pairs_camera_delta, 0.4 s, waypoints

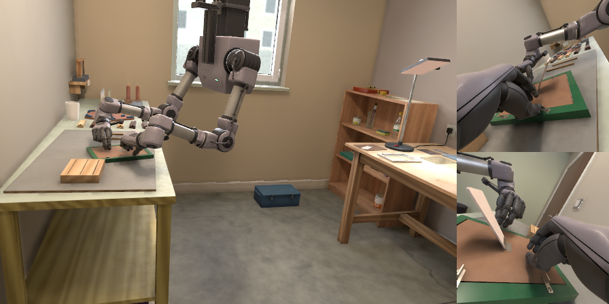R -529 -20 1497, 22 95 -23, 16 -27 -95, 7, tips 17 40 121, 22 61 126, 5 61 125, -11 40 66, -27 38 60. L -412 -7 1455, -36 63 69, 66 70 -29, 14, tips 15 -32 125, 22 -61 125, 5 -62 125, -11 -40 66, -27 -38 60. Base. Camera 496, 8 -95 -29

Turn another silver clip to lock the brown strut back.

R: position x=+1 y=+13 z=+8 rotation rx=+0.9 ry=+0.2 rz=-0.1 grip=+40 thumb thumb_x=-13 thumb_y=-40 thumb_z=+3 index index_x=+0 index_y=+1 index_z=-1 middle middle_x=+0 middle_y=+0 middle_z=-1 ring ring_x=+0 ring_y=+0 ring_z=+0 little little_x=+0 little_y=-1 little_z=-1 | L: position x=+3 y=-3 z=+16 grip=+1 thumb thumb_x=+0 thumb_y=+0 thumb_z=+0 index index_x=+0 index_y=+0 index_z=+0 middle middle_x=+0 middle_y=+0 middle_z=+0 ring ring_x=+0 ring_y=+0 ring_z=+0 little little_x=+0 little_y=+0 little_z=+0 | base forward=+0 left=+0 turn_left=+0.0
